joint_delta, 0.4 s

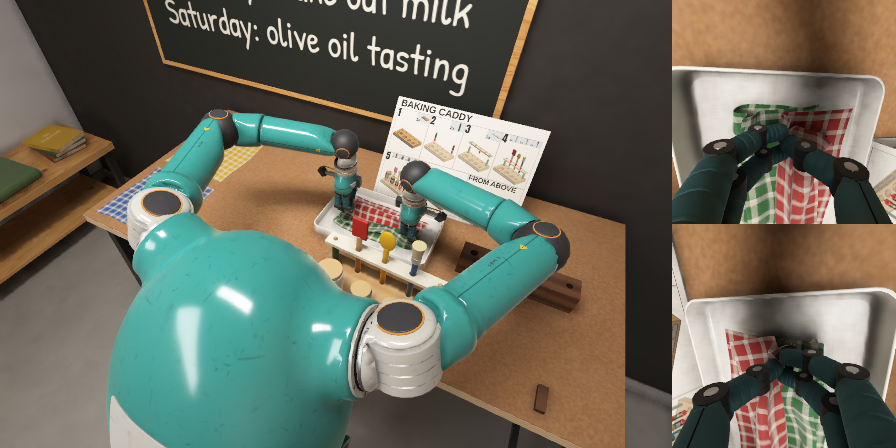R joints 99 50 -76 101 74 -79 -109, 545 -91 49, 24 1 -97, -97 -5 -24, 0, tips 0 -9 143, 12 4 141, -12 0 146. L joints 100 51 -77 96 -100 81 70, 548 106 48, 15 1 -99, 99 4 15, 0, tips 0 4 142, 12 -4 144, -12 -1 146. Torso joints 420. Base. Camera -197 -290 828, 60 36 -71, 51 -86 0

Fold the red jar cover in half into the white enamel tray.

R507504501510480500510500t500521488i500494498m500478487 L516518506536461494525501t500480488i500514493m500522487
